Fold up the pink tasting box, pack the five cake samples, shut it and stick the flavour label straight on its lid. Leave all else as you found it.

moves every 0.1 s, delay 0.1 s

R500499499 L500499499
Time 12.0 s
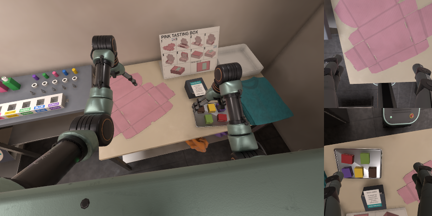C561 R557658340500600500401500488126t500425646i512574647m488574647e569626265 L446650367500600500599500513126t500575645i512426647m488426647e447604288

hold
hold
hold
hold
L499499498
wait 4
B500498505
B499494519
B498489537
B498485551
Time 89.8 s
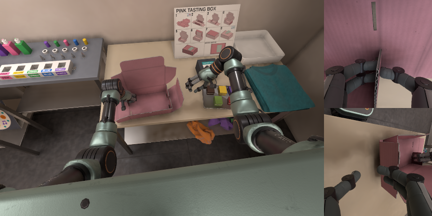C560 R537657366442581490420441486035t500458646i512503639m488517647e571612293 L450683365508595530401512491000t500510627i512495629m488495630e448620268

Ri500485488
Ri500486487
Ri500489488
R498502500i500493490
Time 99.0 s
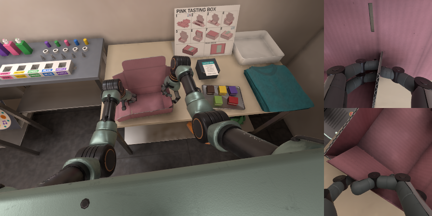C560 R506674366477597491424487563031t500456639i512478598m488529650e538610296 L451684367509595531401512492000t500510629i512495630m488494631e448619271

R504505496500490498500
R502499495501488499500
R501496496502487502500t500506499
R501493497504487505500m499482497
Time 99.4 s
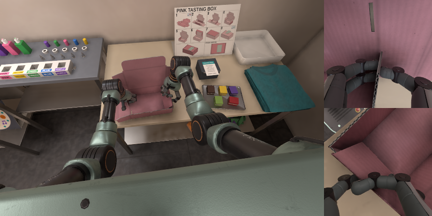C561 R506674364478597491414485548021t500464639i512478598m488525651e537611292 L451684365509595530401512492000t500510628i512495630m488494631e448619268

R501493499505486507500m498489498
R500494500506485508500t500502499m497493499
R500494500507485508500
R501495499506485508500m500494499
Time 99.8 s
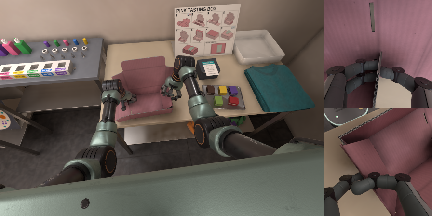C561 R506671364469595493408472528014t500467638i512478598m488517650e539613290 L451684365509595530401512492000t500510628i512495630m488494631e448620268

R502496499506485508500m500492499
R503496499506484507500t500501499m500491498
R504497499505485506500m500491498
R499500499500501500500m500492498 L500499499500500500500
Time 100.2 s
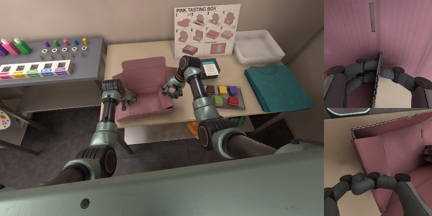C561 R506669364461592494408461504010t500468638i512478598m488512649e542615289 L450684365509595530401512491000t500510628i512495630m488494631e448620268

R497501500
hold
Rt500501500m500497499 L499502499
Rt500501499
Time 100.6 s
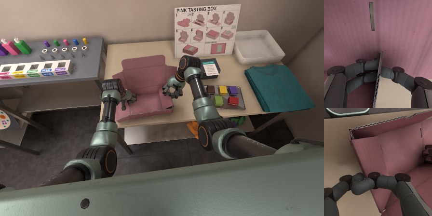C561 R506669364461592494408462508009t500467637i512478598m488508648e543615289 L451683365508595530401511492000t500510629i512496630m488494631e449620268

Rt500502499
hold
R505500498502492502500t500501499
R513500498507481507500
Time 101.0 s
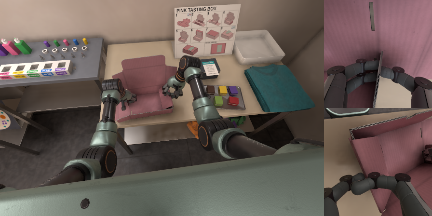C561 R506669364461592494408462507008t500468637i512478598m488508649e543615289 L451683365508595530401511492000t500510629i512496630m488494631e449620268

R514500498507481508500
R509500498504489504500
R497499500498504498500 L500499499500500500500
R495500500
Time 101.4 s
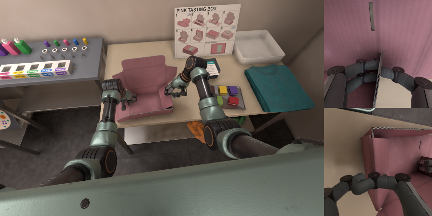C561 R509669363456589492412455486010t500469636i512478598m488513650e547616289 L450683365508595530401511492000t500510629i512496630m488494631e449620268

hold
hold
hold
R503500498502497501500
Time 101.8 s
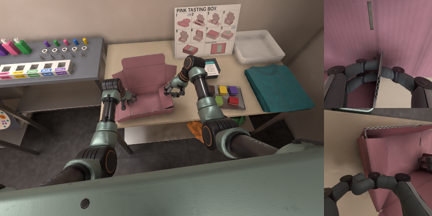C561 R509669363457590493410456491008t500469636i512478598m488510649e546616289 L451683365508595530401511492000t500510629i512496630m488494632e449620268

R505500497503495502500
R505500498502496502500
hold
hold
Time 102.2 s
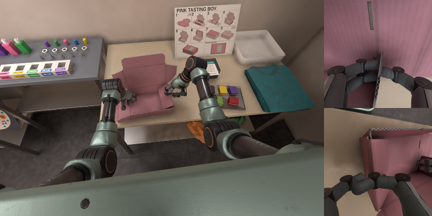C561 R510669363455589493412454485009t500469636i512478598m488511650e548616288 L451683365508595530401511492000t500510629i512496630m488494632e449620268

hold
R500499499499499506500 L502503500496500499500
R500497499497499512500 L504504500493500499500
R500495500497500515500
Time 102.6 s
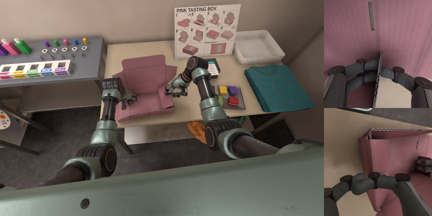C560 R510668363450586492415450485008t500469636i512478598m488510649e549616289 L451683365509596527401511492000t500510629i512496630m488494631e449619269

R500495501497500515500 L502502500498500499500
R501497500498500511500 Lt500491494i500507496m500507496
R503497501499500507500 L500502499
R504498501t500501499
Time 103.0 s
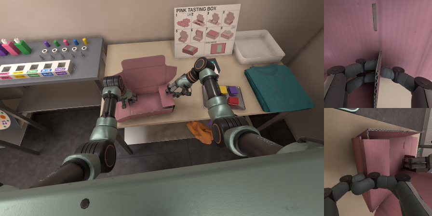C561 R509667363436576489425435487007t500469636i512478598m488506648e554615291 L451684365509597524401511491000t500510629i512495631m488495631e448617272

R506499501
hold
Rt500501499
Rt500501499
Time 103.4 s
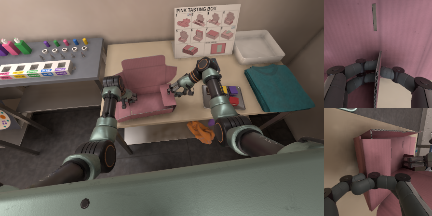C561 R511666364434574489427433487006t500470635i512478598m488506648e556615291 L451684365509597524401511491000t500510629i512495631m488495630e448617272

hold
Rt500501499
hold
R500499499t500501499
Rt500501499 Li500508495m500507497
hold
Rt500501499
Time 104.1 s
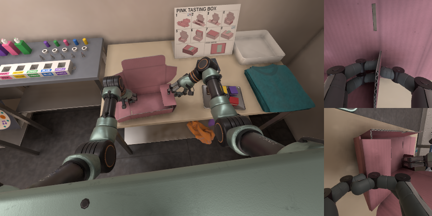C561 R511666364434574489427433487005t500471633i512478598m488506648e556615291 L451684365509597524401511491000t500510629i512495630m488495631e448617272

hold
Rt500501499
Rt500501499 L500503499
L500505499
Rt500501499 L500506499
Rt500501499 L500506499
hold
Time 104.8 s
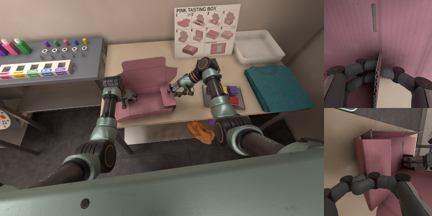C560 R511666364434574489427433487004t500471632i512478598m488506648e556615291 L451684365509597524401511491000t500510628i512495630m488495630e448617272

L500505499
Lm500506498
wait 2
R498503499500500497500 L500506499
R497506498501500494500 L500507499
R497508498501500493500
